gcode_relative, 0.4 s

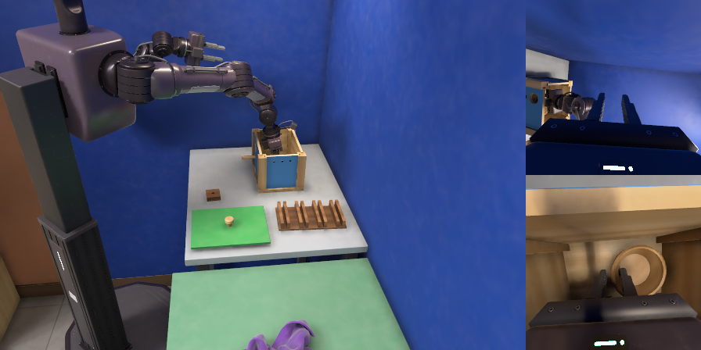R 607 -308 908, 5 -22 -97, -70 -71 12, 24. L 543 -77 1315, 83 -49 -25, 21 -13 97, 30. Base. Camera -538 -1111 1766, 66 51 -55, 62 -79 2

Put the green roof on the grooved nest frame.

T1 G91 G1 X-0.5 Y-0.3 Z11.9
